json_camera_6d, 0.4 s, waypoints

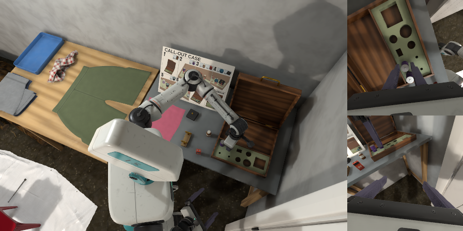R 177 444 1226, 62 -30 73, 49 87 -7, 128. L 308 163 1290, 8 44 89, -62 72 -30, 39. Base. Camera 2114, -8 -45 -89
{"right": {"position": [0.177, 0.444, 1.226], "rotation": [0.610, -0.401, -0.683, 0.493, 0.867, -0.068], "gripper": 0.128}, "left": {"position": [0.308, 0.163, 1.290], "rotation": [0.777, 0.535, -0.331, -0.625, 0.720, -0.303], "gripper": 0.039}, "base": [0.000, 0.000, 0.000]}

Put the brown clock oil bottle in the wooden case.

{"right": {"position": [0.177, 0.444, 1.226], "rotation": [0.610, -0.401, -0.683, 0.493, 0.867, -0.068], "gripper": 0.128}, "left": {"position": [0.300, 0.149, 1.272], "rotation": [0.769, 0.544, -0.335, -0.634, 0.713, -0.299], "gripper": 0.039}, "base": [0.000, 0.000, 0.000]}
